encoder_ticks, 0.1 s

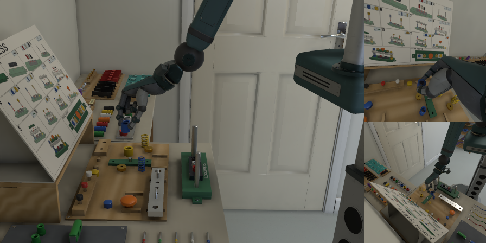R joints -70 52 103 -22 42, 241 604 147, -29 38 -88, 79 62 1, 9, tips 15 30 124, 16 63 125, 7 44 64. Torso joints 770. Base. Camera -768 759 558, 89 -27 -37, -28 -96 3
1249,2640,3225,1803,2524,9,15,30,124,16,63,125,7,44,64,770,0,0,2048

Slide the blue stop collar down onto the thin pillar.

1222,2585,3345,1745,2525,0,16,43,120,17,51,121,6,44,63,770,0,0,2048
